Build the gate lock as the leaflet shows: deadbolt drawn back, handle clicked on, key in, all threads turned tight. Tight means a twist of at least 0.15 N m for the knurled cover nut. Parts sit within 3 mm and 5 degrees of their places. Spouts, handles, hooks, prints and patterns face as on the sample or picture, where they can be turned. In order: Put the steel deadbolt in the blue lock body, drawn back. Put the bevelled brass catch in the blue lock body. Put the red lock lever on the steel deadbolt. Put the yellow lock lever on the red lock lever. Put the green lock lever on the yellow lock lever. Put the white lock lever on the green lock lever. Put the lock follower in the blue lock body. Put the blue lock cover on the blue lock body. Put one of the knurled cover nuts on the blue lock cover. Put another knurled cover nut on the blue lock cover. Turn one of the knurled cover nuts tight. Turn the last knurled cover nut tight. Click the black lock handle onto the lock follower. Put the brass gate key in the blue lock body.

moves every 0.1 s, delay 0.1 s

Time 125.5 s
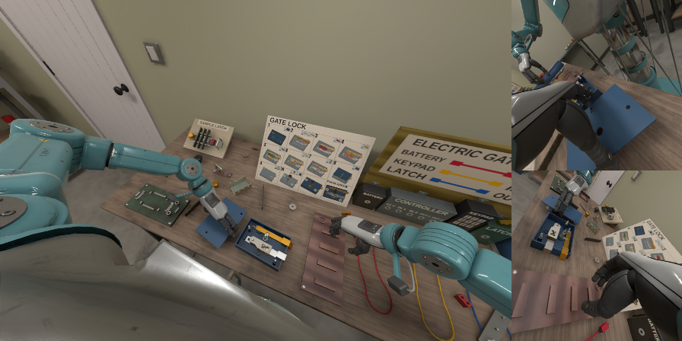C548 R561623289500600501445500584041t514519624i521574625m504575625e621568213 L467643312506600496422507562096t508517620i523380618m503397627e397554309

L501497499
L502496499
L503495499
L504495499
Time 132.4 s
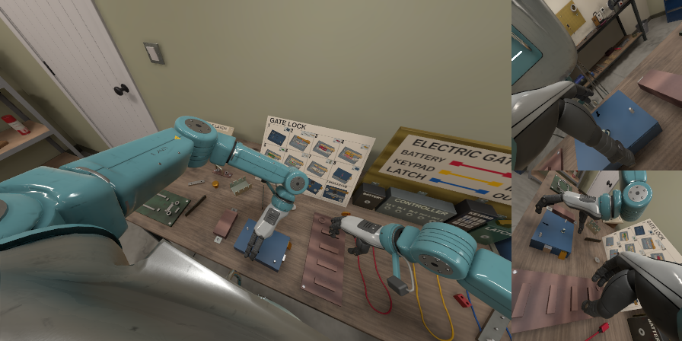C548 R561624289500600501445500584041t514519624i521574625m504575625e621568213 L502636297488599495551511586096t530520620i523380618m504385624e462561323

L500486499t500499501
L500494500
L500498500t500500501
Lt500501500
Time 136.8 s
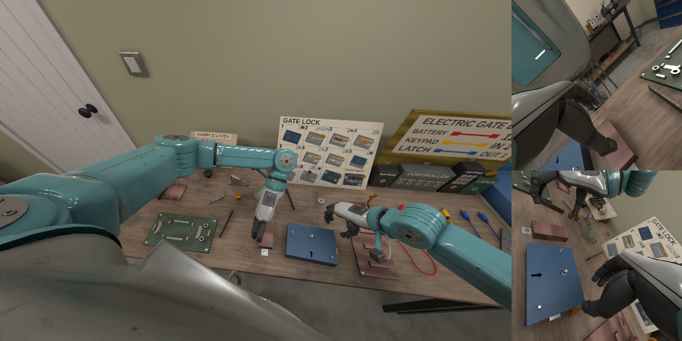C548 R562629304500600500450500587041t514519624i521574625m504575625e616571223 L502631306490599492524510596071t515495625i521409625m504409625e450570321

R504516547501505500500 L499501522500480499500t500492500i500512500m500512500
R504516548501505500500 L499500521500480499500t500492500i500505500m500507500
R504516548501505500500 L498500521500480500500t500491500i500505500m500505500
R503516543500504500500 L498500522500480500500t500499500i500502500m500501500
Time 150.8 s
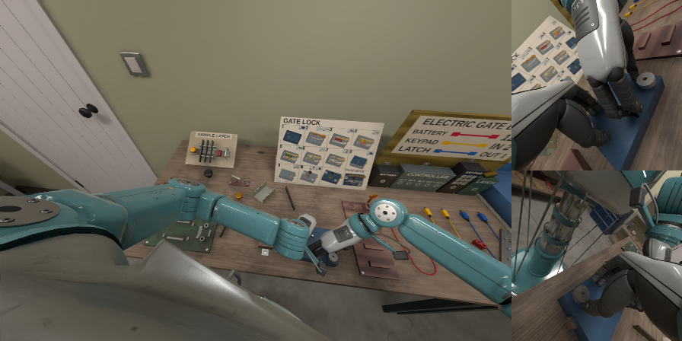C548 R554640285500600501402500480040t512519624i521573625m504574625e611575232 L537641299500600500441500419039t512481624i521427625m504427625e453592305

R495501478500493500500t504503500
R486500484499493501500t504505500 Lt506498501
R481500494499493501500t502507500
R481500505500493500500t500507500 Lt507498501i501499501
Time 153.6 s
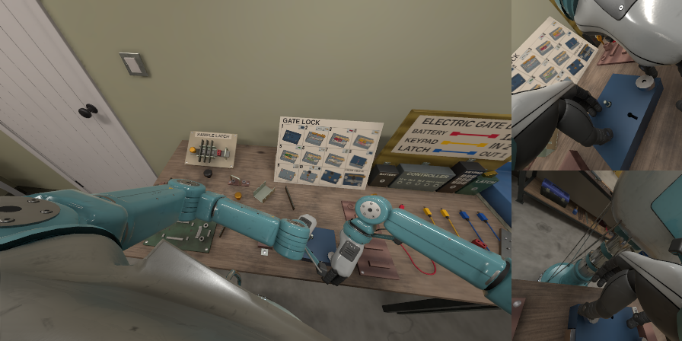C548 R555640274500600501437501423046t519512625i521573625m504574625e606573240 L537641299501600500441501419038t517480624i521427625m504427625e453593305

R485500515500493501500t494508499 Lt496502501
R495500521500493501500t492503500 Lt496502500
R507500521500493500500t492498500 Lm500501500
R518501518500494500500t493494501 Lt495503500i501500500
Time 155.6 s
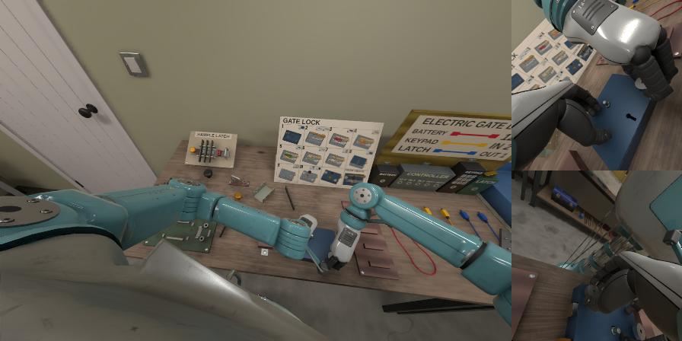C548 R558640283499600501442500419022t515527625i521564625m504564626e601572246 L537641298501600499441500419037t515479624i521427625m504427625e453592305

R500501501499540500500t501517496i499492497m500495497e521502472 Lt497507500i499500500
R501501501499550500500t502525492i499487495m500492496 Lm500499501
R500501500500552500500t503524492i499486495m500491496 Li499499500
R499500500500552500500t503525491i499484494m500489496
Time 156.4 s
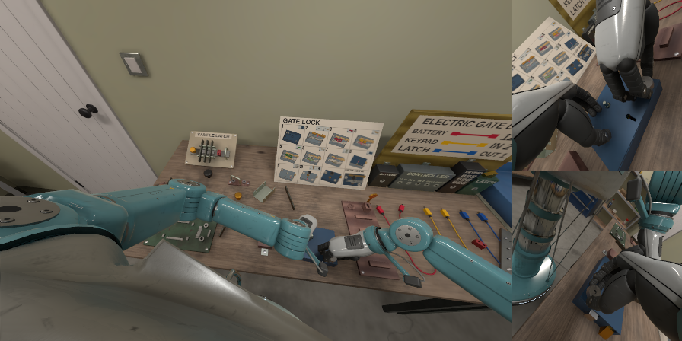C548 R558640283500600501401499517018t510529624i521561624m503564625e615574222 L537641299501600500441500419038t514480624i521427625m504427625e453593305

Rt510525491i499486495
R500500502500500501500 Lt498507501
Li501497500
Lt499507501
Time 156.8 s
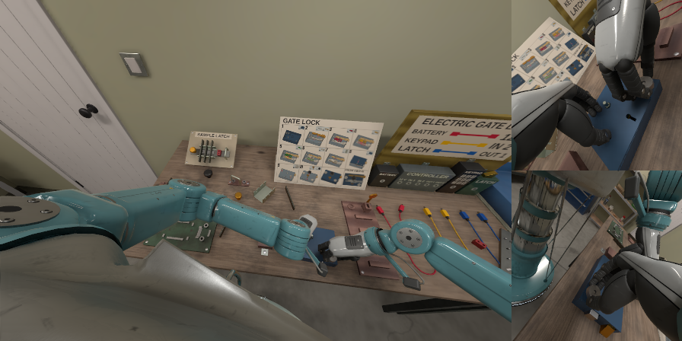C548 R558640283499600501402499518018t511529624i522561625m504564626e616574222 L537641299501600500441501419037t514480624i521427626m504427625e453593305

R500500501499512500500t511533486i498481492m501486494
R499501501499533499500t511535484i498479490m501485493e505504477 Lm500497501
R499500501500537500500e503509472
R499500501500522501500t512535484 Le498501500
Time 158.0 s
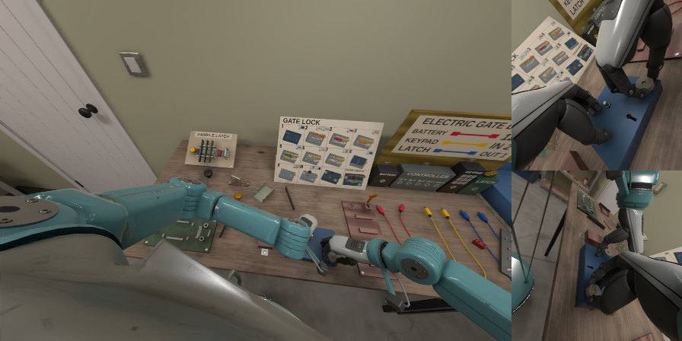C548 R557640283499600500425499566016t510530623i524560624m504564625e617577211 L537641299501600499441500419039t515479625i521426626m504425626e453592306

Rt517537483i502478491m501486494 Lt500509500i499499500
hold
Lm501499501
Rt507520494i502489497m501494498 Lt500511500i499496500m501496501
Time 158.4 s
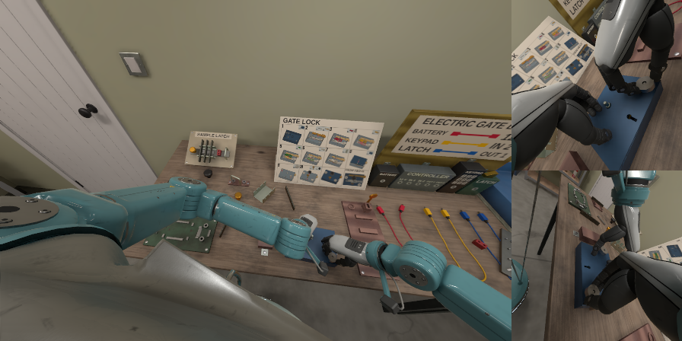C548 R557640283499600501429499570019t514528624i516563625m504561625e616577210 L537641299501600500441500419039t515480625i521426626m503426625e453592305

Rt499500500i499500500m500501500
Rt499499500i499501500 Li500495499m500495500
Rt500499500i499502500m500502500 Lt499511500
Rt501499500i499502500m500502500
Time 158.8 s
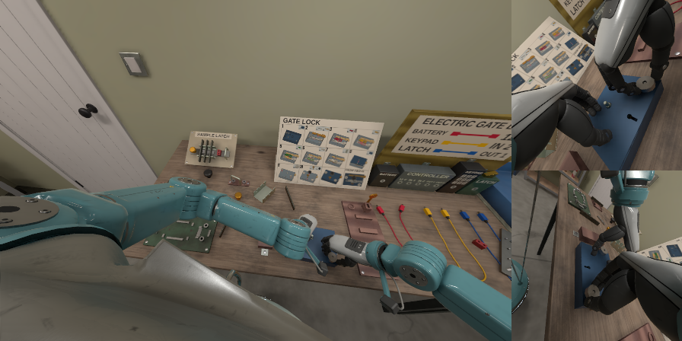C548 R557640283499600501429499570023t513526624i516565625m503563625e616577210 L537641299501600500441500419042t516481624i521423625m504424625e453592305

Rt501498500i499502500m500502500 Lt499512500m500496501
Rt502492500i500509500m500509500 Lt499512501i500499501
Ri502508500m501509500 Lt500501501i500501501m500499501
Rt501495500i502505500 Lt500491500i500506500m500502500
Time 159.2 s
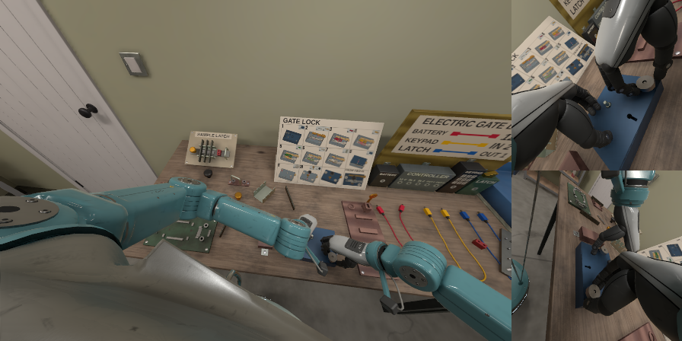C548 R557640283499600501429499571032t514522624i516570625m503569625e616577210 L537641299501600500441500419045t515483624i521422625m504424625e453592305

Rt501499500i504501500 Lt501481497i500511499m500505499
Lt501477495i500515497m500507498
Ri503500500 Lt501481496i500511498m500505499
Rt500501500 Lt500498500i500505500m500500501
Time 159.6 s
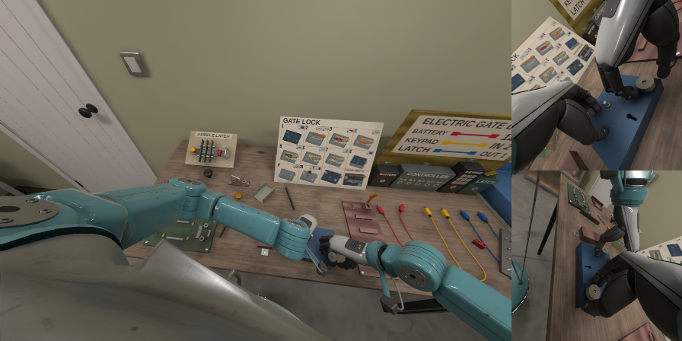C548 R557640283499600501429499571039t515519624i520573625m504574625e616577209 L537641299502600501441501419024t516467621i521427624m504429624e453592305

Lt499518504i500495502m500494502
R500497500 L494510497t499519504i500494502m500492502
R500491501 L495508498t499517503i500494502m500492502
R501488506500503500500 L496505499t499517502
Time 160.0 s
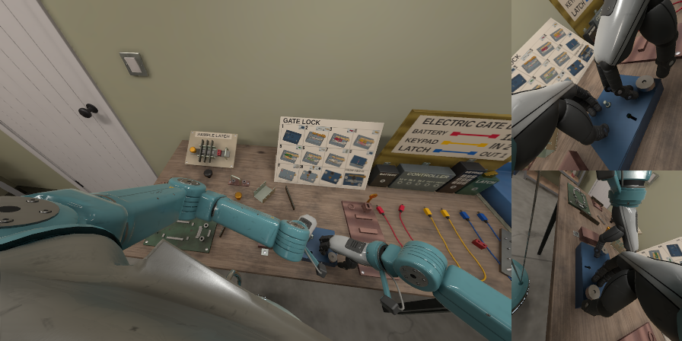C548 R557639283499600501429499571039t515520624i521573625m504574625e617577210 L537641299502600501441502419031t516472623i521426625m504426625e453592305

R502489515500509500500 L496501500t499516502i500496501m500496501
R503493522500514499500 L497499502499499502500t499512501i500496501
R503497526500517499500 L497498504500496501500t500503500
R503502524500516499500 L498497506500494500500t500496500i500499500m500501500
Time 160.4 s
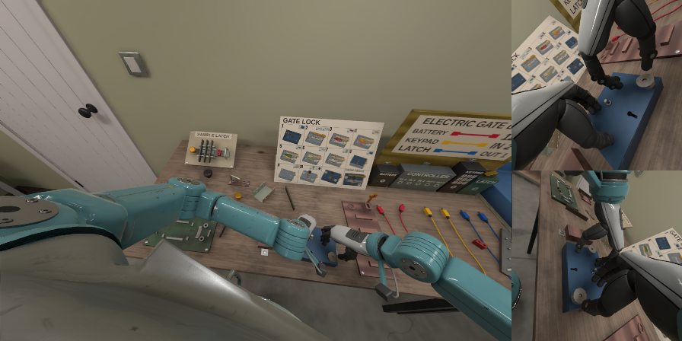C548 R558635289500600501440499580039t515520624i521573625m504574625e616578211 L536640298500600500442500418052t515488625i521421626m504421626e453592305

R502507519500513499500 L498498507500492500500t500494500i500502499m500503500
R502512512500509499500 L497499508500491500500i500503499
R501516506 L497500507500491500500
R500517502 L494500509500493500500
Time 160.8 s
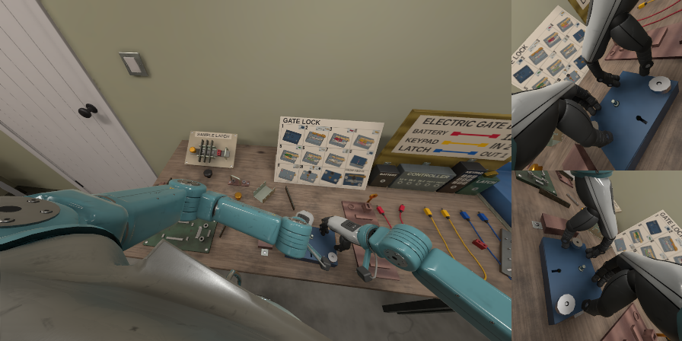C548 R559638296501600500454500589039t515520624i521573625m504574625e612582215 L535640301500600500452500412045t515483625i521423626m504424626e453592304

R500517499 L488501512i500501500
R500514498 L485501516
R500515498 L487501519e485492509
Ri501502500 L496500521
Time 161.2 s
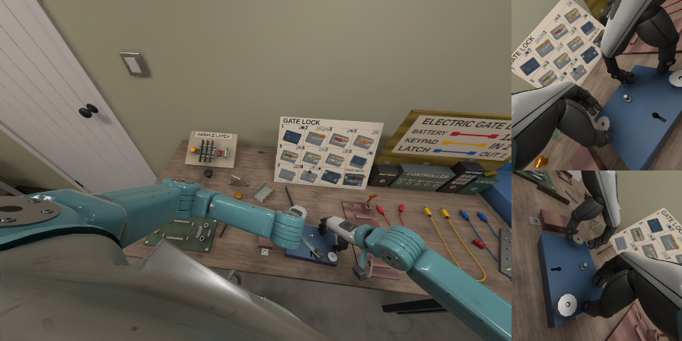C548 R559641297501600501454500589039t515518624i521572625m504573625e611584216 L530640307500600500456500410045t515484625i521424626m504424626e450592306

Rt501503500i501503501 L505500522
Ri501504501 L514500516t501496499
Rt501504500i500500501m499500500 L520500507t503495499
Rt501509499i500497500m500498500 L521500496
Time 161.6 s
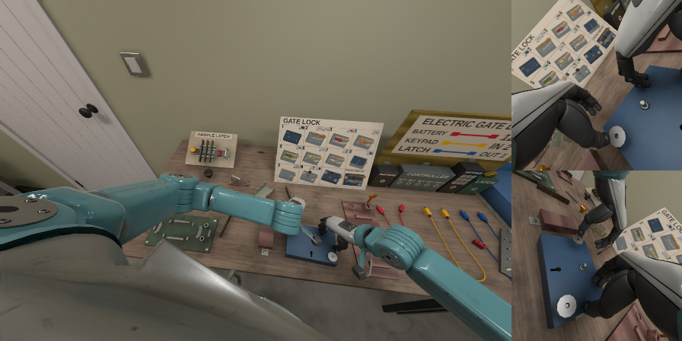C548 R559641297501600501454500589039t515518624i521571625m504573625e610584217 L532640314500600500456500410044t511483624i521424626m504424626e449590308

Rt501514498i500494499m500497499 L517501486t506499500
Ri500495499 L507501480t505503501
Rt501512499i500496500 L496502479t504505501
Rt501506500i500500501m500501501 L487502484t501506501e492503499
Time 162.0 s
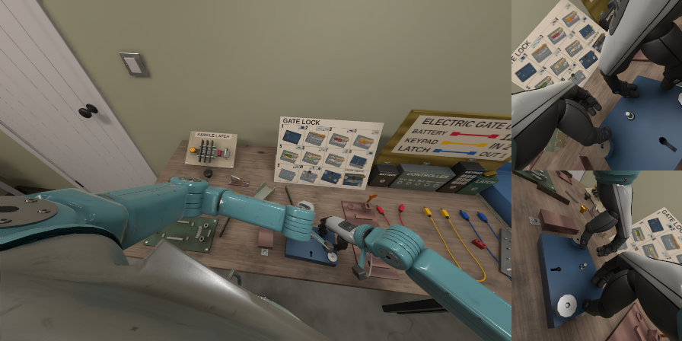C548 R559641297501600501454500589032t515522623i521568624m504570624e610584217 L537639309500600500456500410038t518477623i521424626m504424626e455591306

R501514497t501503500m500500501 L481502493t498507501
Ri500503501m500502501 L481501505t497506501
Rt501502500 L485501515t495503501
Rt501501500i500504500m500502500 L494500520t495500500
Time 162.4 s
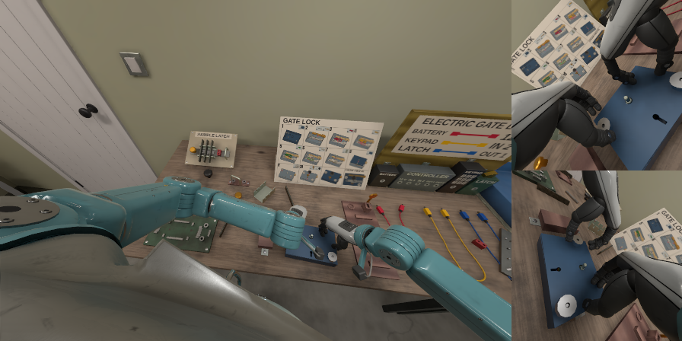C548 R559641297501600501454499589032t515522624i521567625m504571625e610584217 L530640308500600500456500410049t518487625i521424626m504424626e448591307

Ri500505501 L504500521t496497500
Rt501500501 L514500516t497495499
Rm500502501 L520500507t500494499
L521501496t503494499
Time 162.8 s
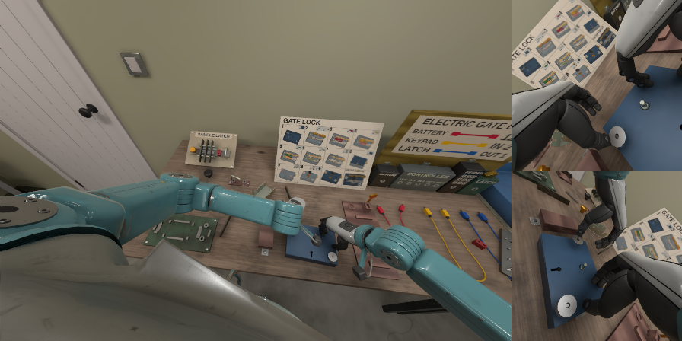C548 R559641297501600501454500589033t515522623i521567624m504571624e611584216 L532640314500600500456500410047t510486624i521424626m504424626e449590308

L517501486t506496500
Rt501499501 L508501479t507500501e511504494
L497502478t506504501e502504496
L487502484t503508501
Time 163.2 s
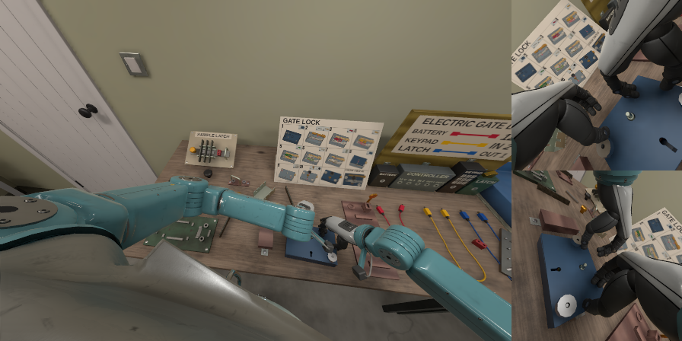C548 R559641297501600501454500589033t515522624i521568625m504572625e610584217 L537639308500600500456500410036t518475624i521424626m504424626e455591306

Ri500505501 L480502493t500509501
L480502504t497508501
L484502514t495505501
L493501520t494501500
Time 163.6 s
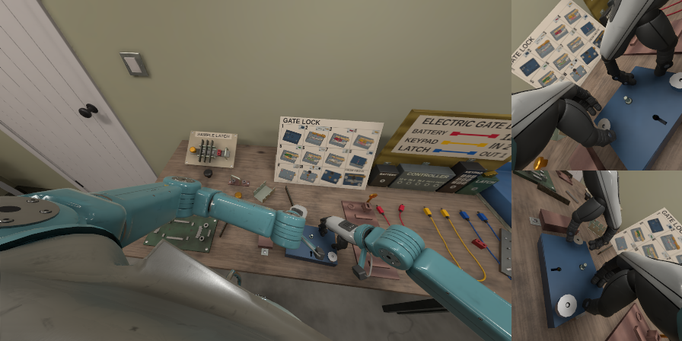C548 R559641297501600501454500589033t515522624i521568625m504572625e610584217 L531639307500600500456500410048t520486625i521424626m504424626e450591306

L504501521t495497500
L513500516t497495499
L520500507t500494499
L521500496t503494500
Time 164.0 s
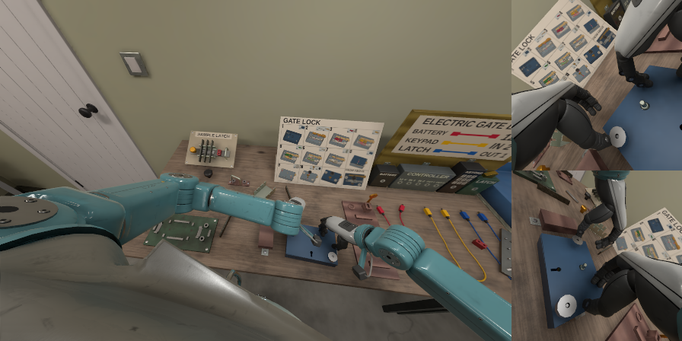C548 R559641297501600501454500589033t515522624i521568625m504572625e610584217 L532640314500600500456500410047t510486624i521424626m504424626e449590308

L517501485t506496500e519502495
L508501479t507500501
L497502478t506504501
L485502481t504508501
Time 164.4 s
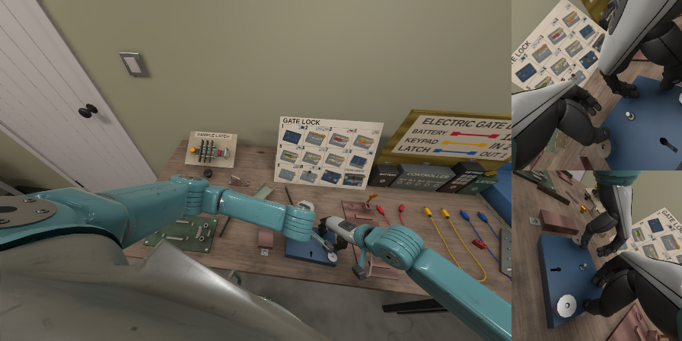C548 R559641297501600501454500589033t515522624i521568625m504572625e610584217 L537639309500600500456500410036t516474623i521424625m504424626e455590307

L476503485t500509501
L477503490t497508501
L487502495t496505500
Lt497500500
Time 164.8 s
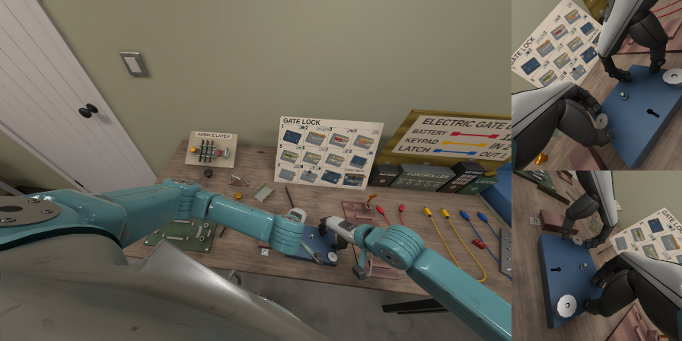C548 R559641297501600501454500589033t515522624i521568625m504572625e611584217 L530640303500600500456500410045t518484625i521424626m504424626e450592305

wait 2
Lt500498500
Lt500499500
L502501502
hold
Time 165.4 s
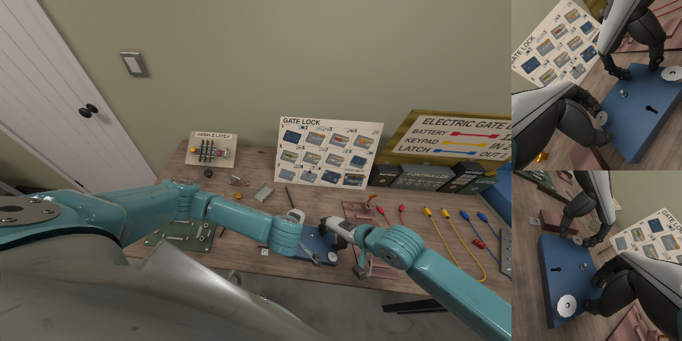C548 R559641297501600501454500589033t515522624i521569625m504572625e610584217 L529640303500600500456500410044t516483625i521424626m504424626e449593305

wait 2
L501501501500501500500t500495500i500505500m500506500
L500501501500502500500
L500501502500503500500t500495500i500505500m500506500
L501501501500504500500t500495500i500506500m500506500
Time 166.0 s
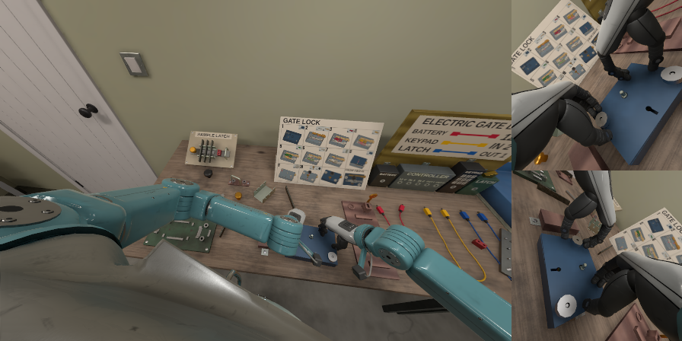C548 R559641297501600501454500589033t515522624i521569625m504572625e610584217 L529640303500600500455500411037t516480625i521427626m504428626e449592305

L501501501500504500500t499496500i500505500m500506500
L500500501499504500500t499495500i500506500m500506500
L500500501499504500500t500495500i500506500m500506500
L501501501500507500500t500495500i500501500m500506500
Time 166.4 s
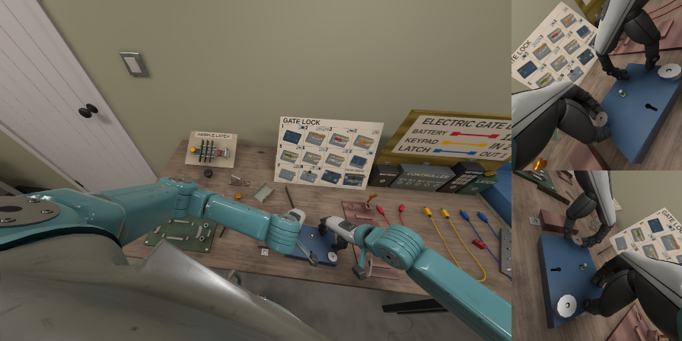C548 R559641297501600501454500589033t515522624i521569625m504572625e610584217 L529640303500600500450500414026t515475625i521433626m504435626e447592306

L501501501500523501500t500499499m500506499e487485515
L501501502500540501500m500506499
L502501502499550500500t500493498i500507498m500502498
L502501501499552500500t501484496i499513497m500504498e484462526
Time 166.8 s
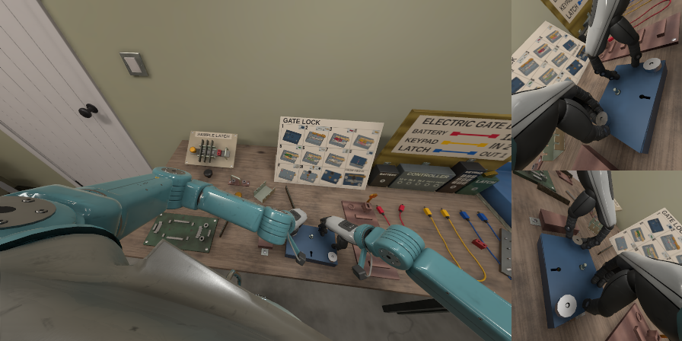C548 R559640297501600501454500589033t515522624i521569625m504572625e610584217 L529640304499600501426500433021t515473624i521433626m504441626e442586312

L502500500498552500500t502478494i499516495m500505497
L502500500498549500500t503478493i499517495m500507497
L502499501499531499500t503476491i499520493m501508496
Lt504476491
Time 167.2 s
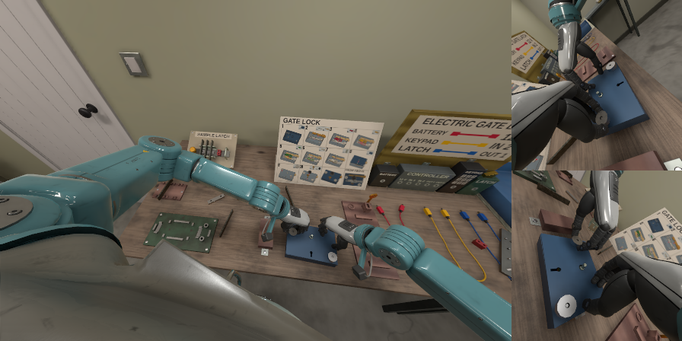C548 R559641297501600501454500589033t515522624i521569625m504572625e610584217 L530640304499600500400499500016t514469624i521435626m504442625e440569322

Lt503478492i499519493m501505498
Lt503482494i499516495m500503499
Lt503479493i499518494m500504498
L501500499499507500500t504475490i498521492m500506497
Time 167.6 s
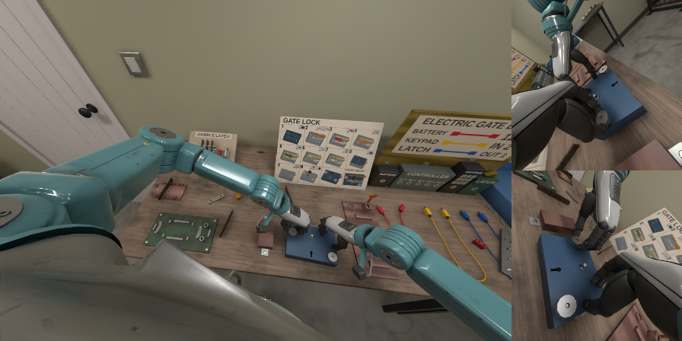C548 R559640297501600501454500589033t515522624i521569625m504572625e610584217 L530640304500600500401500510015t515469624i522435626m504443624e441567323

L501500499499519500500
L502500499500527501500
L502500500500530501500t504476491
L502500500500531500500
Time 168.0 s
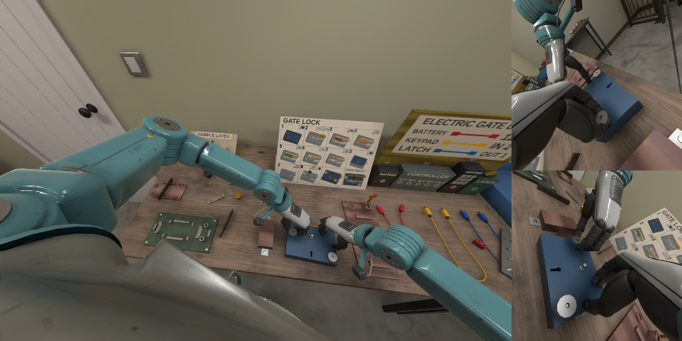C548 R559641297501600501454500589033t515522624i521568625m504572625e610584216 L530640304499600500405499532015t514469624i521435626m504443624e445560326

L502500500500533500500t504477491i499520493m501504498e511513495
L501500500499528500500t502483495i499516495m500501500
L501500499499516500500
L500499500500506500500t501480493i500518494m500502499
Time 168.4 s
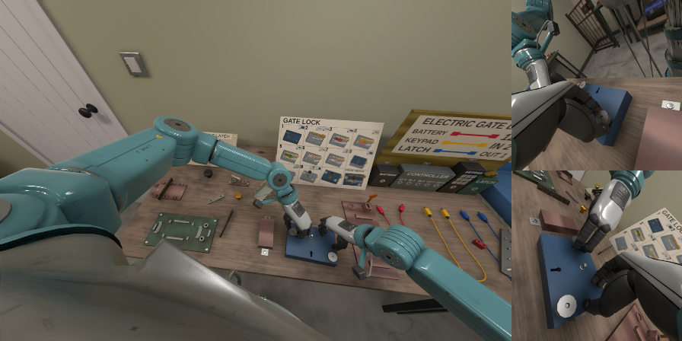C548 R559641297501600501454500589033t515522624i521569625m504572625e610584217 L531640304499600500427499568015t516469624i521435626m504444624e451563325

L500500500t501477491i500519493m501503498
Lt501475490i500521492m501504498
L500500500500501500500
L500500500500516500500i498521492
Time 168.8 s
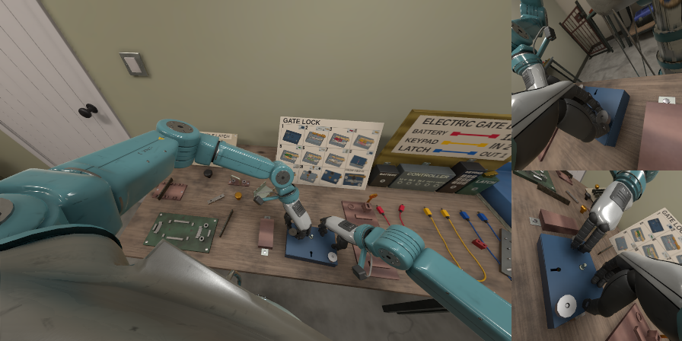C548 R559641297501600501454500589033t515522624i521569625m504572625e610584217 L531640304500600500430500572015t516469624i522435626m504444624e452563324

L501500499500534500500
L501500498500546501500
L501500498500548501500e545500489
L500499499499534501500
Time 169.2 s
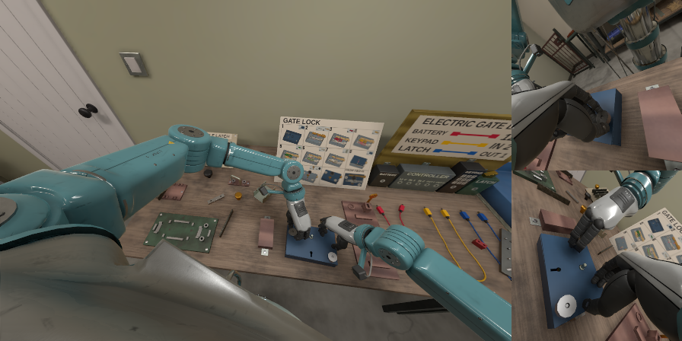C548 R559641297501600501454500589033t515522624i521569625m504572625e610584217 L531640304500600500463500593014t517469624i520434626m504445624e461566322

L499499500500516500500t498475490i500522492m500502499
hold
hold
L499500500500519501500t495475490m500501500
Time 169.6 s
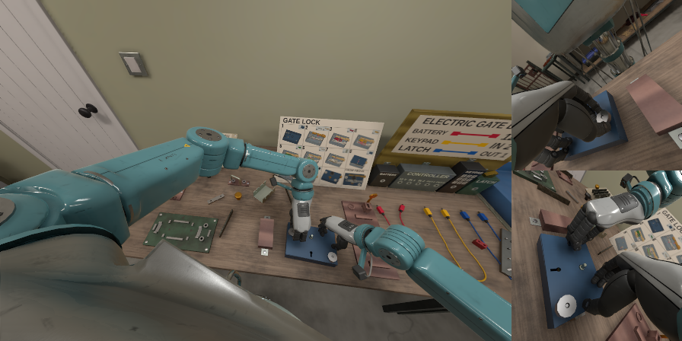C548 R559640297501600501454500589033t515522624i521569625m504572625e610584216 L532640303501600500493500600014t520469624i520434626m504445624e469565320

L498500499500535501500t497467485i499527489m501504498
L499500499500529501500t496466484i499529488
L499500500501513501500t496465483m501505497
Lt495465483i504529488m500504498
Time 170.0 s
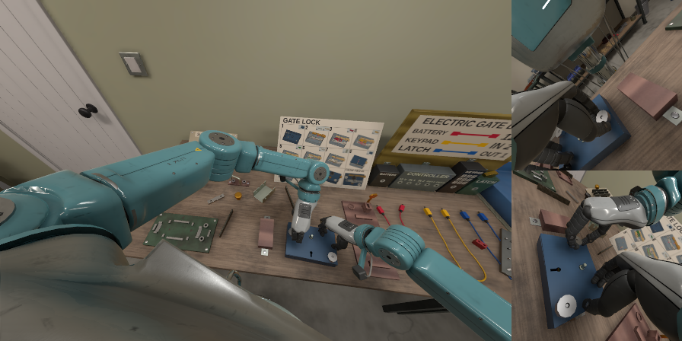C548 R559640297501600501454500589033t515522624i521569625m504572625e610584217 L531640303500600499524501597014t520469624i516435625m504446624e477565316

Lt508471486i496526489m500507497
Rt498497500i501498500m500497500 Lt507484492i497512494m500512495
Li498512494
Lt506483491i497513493m501514494
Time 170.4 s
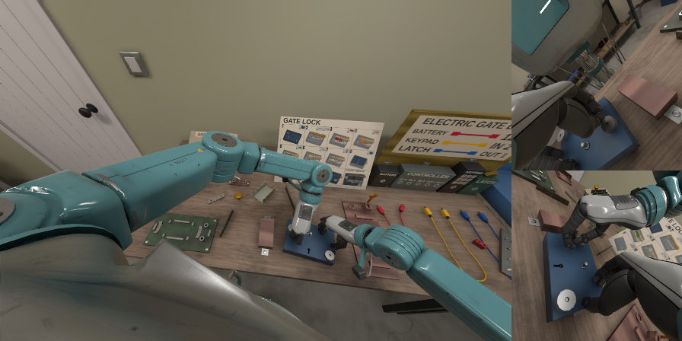C548 R559640298501600502454499589033t517524624i520572625m504573625e610584216 L531640302500600499527501596000t513449617i522451621m504444624e478565316

Li498514493
Li499515493
Lt503516507i500491504m499496501
L500497505t504518506i501488503m499494500
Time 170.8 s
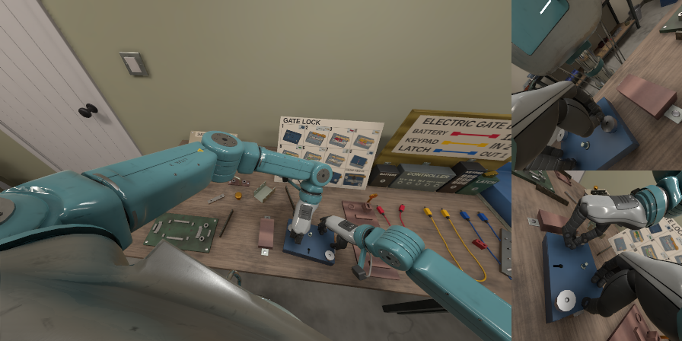C548 R559640298500600502454498589033t517523623i521571625m504573625e610584216 L531640302500600499527501596000t511449618i520450622m505444625e478565316

L500493504t503519505i502488503
L500491504t503517504m500496500e498491504
L499492505t504513503e498491504
L500494504
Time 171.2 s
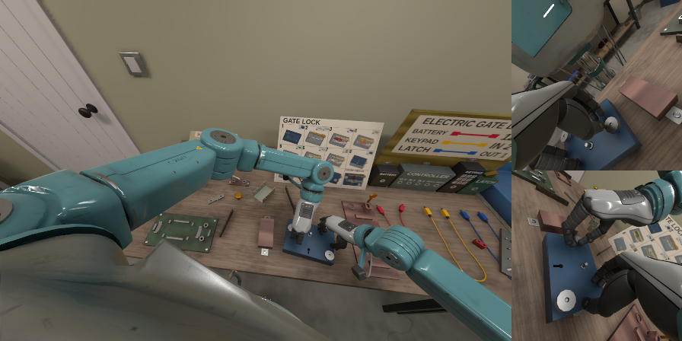C548 R559641298500600502454498589033t517523623i521571625m504573625e610584216 L531637302500600499527501596010t512463622i521439625m504439625e478564317

Lt501501501i500501500
hold
Lt500498500
Lt500498500
L500501501500498500500t500504500i500495500m500495500
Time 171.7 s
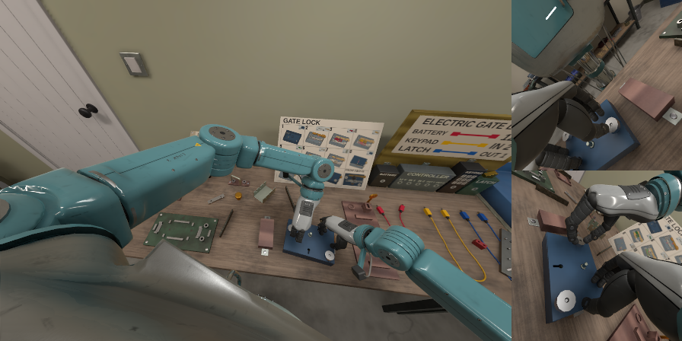C548 R559641298500600502454498589033t517523623i521570625m504572625e610584216 L531636303500600500527500596016t515469624i521439626m504438625e478562317

L500501502500493500500t500510500i500489500m500490500
L500500502500488500500t500511500i500488500m500489500
L500500502500485500500
L500501502500483500500
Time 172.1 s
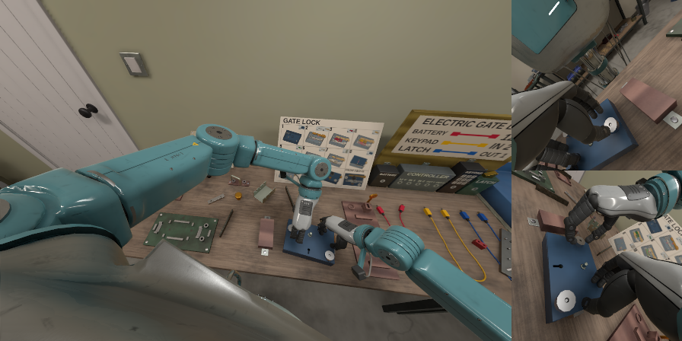C548 R559641298500600502454498589033t517523623i521570625m504572625e610584216 L531636303500600500518500598031t515476624i521430626m504430625e475563318

L501501502500482500500
L501500503499481500500
L500500503499481500500e482498507
L500501503500481500500
